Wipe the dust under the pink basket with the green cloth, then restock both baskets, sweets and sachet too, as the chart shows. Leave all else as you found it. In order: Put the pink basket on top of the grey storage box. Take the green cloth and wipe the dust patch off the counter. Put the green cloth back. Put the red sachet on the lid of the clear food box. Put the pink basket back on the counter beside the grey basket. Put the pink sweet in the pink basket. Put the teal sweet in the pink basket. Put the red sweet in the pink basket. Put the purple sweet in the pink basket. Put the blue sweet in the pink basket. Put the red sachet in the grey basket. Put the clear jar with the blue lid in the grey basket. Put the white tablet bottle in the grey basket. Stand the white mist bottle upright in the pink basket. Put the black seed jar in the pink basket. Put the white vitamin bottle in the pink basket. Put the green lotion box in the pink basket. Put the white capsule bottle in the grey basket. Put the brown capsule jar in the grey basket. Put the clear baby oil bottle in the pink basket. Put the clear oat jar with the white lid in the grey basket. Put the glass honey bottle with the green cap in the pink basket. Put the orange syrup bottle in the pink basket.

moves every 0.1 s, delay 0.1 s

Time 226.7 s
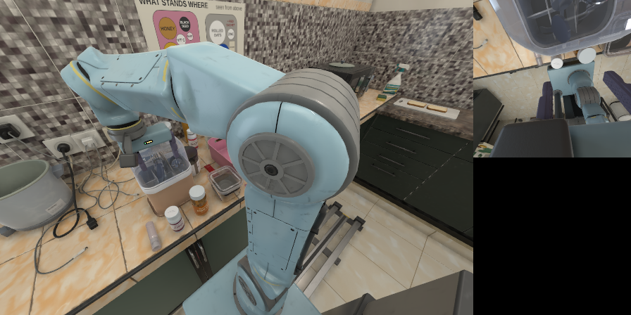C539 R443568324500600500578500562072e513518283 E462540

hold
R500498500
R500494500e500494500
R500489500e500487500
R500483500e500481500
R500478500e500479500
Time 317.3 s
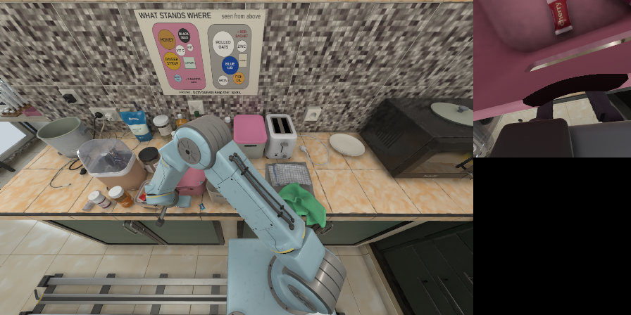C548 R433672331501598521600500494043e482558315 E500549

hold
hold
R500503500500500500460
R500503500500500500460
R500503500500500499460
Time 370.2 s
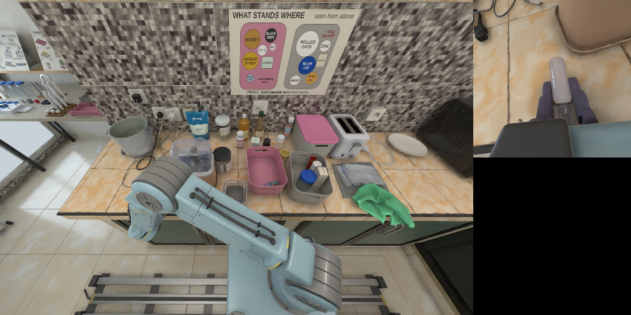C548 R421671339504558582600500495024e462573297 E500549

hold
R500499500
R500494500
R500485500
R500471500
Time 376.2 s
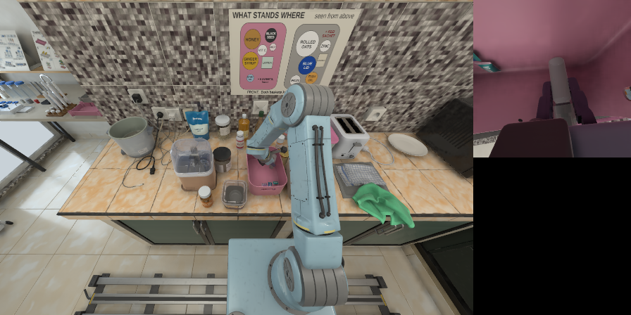C548 R549663384555582517471500596023e542551340 E500549

R500500500
R500500500500500500510
R500500500500500500508
hold
hold
R500498500
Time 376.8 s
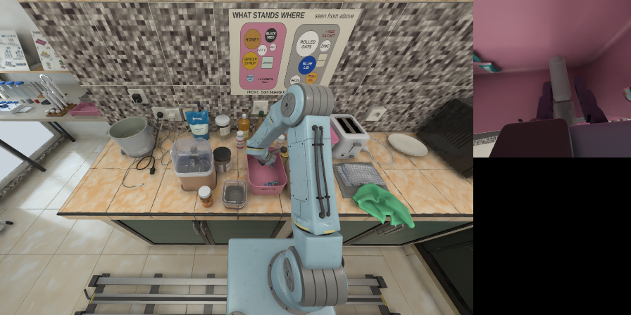C548 R549663384555582517471500596031e542551340 E500549

R500491499
R501481498e506487489
R501469498e508480482
R501459500500501500500
R499449505499504502500
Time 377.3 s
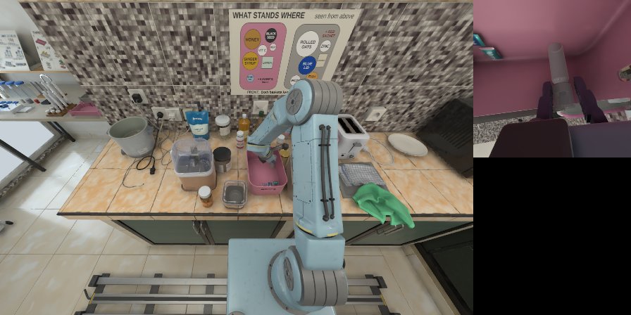C548 R549655383555582517471500596031e544546335 E500549

R498445510499509505521
R496461520499519511500
R493481530498528515500
R491496537499532518500
R491501536502532518500
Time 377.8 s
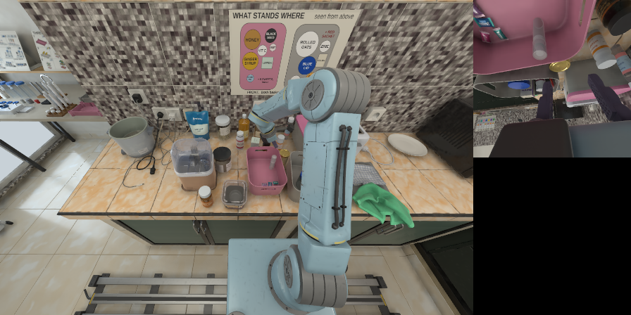C548 R547633391544590502497499600053e549540329 E500549

R491503536505532517500
R491506538506532517500
R491507539508532516500e516526520
R493510536510530514500
R495522525508520509500
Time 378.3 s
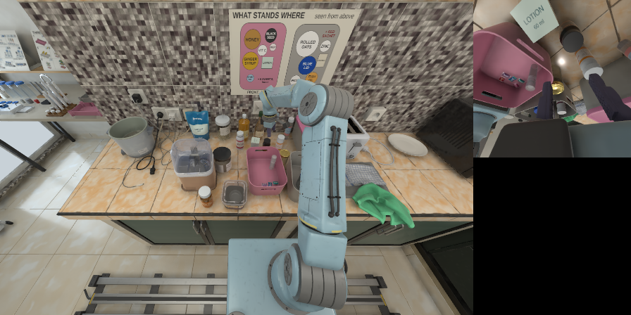C548 R542635412510599493555500583052e556554342 E500549

R497534513505511505500
R498536504
R500528501
R500514500
R500505499
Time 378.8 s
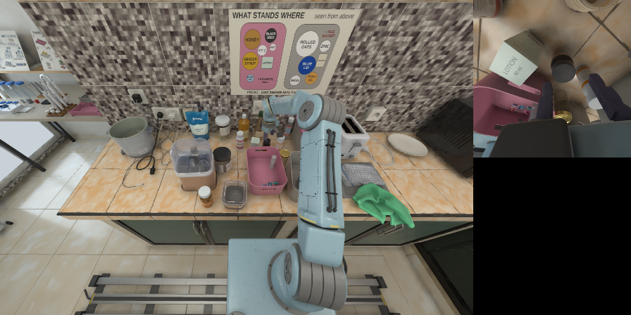C548 R540650419500600500571500570052e559563348 E500549

hold
hold
R499507500
R498514500
R499515500
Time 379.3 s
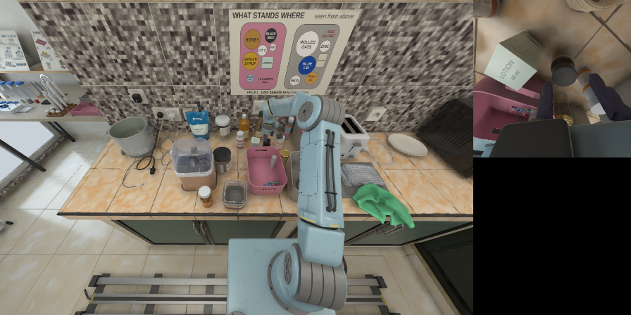C548 R540652419500600500571500570052e559564349 E500549

R500511501
R502507502
R503505503
hold
hold
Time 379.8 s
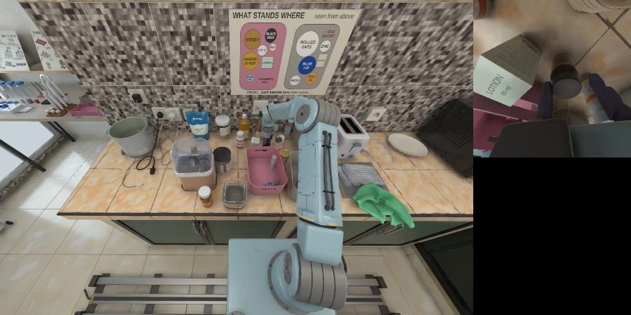C548 R540657420500600500571500571052e559568351 E500549

R500500500
hold
R500500500500500500460
R500500500500500500460
R500500500500500500460
R500500500500500500460
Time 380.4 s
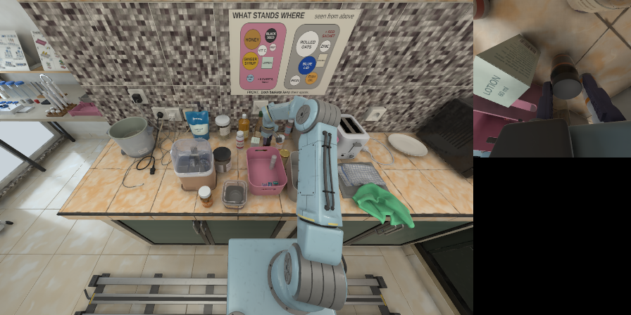C548 R541658420500600500571500570040e559568351 E500549

hold
hold
R500499500
R500493500
R500485500
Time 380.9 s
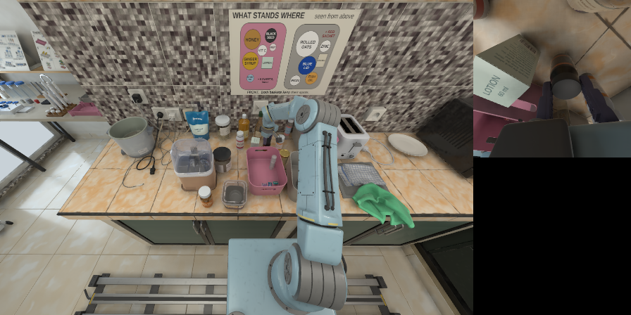C548 R541658420500600500571500571039e559568351 E500549

R500473500500501500500
R500463498500502500500
R498455491500505500500
R497452482500509500500
R496456472500515500500
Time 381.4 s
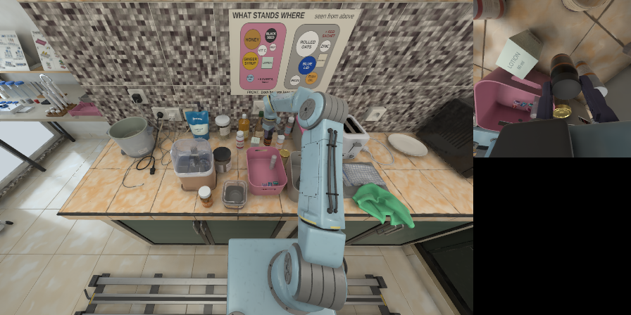C548 R540642418500600500574500568039e558559345 E500549

R495464465500519500500
R494479460499521500500
R494492461499521500500
R496498470499516500500
R497499479500511500500
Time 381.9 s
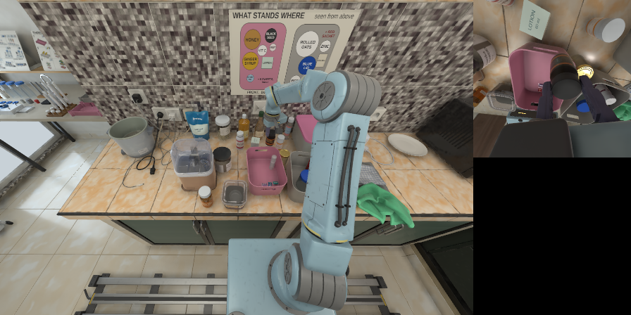C548 R538626400500600500592500539039e555540328 E500549

R499500490500506500500
hold
R500500500
hold
R500502500
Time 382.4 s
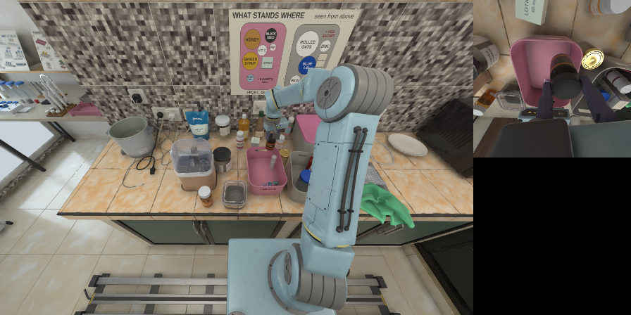C548 R537626394500600500596500529039e554537324 E500549

R500512500
R500523500e504509510
R500532500e504512514
R500537500e502514516
R499538500
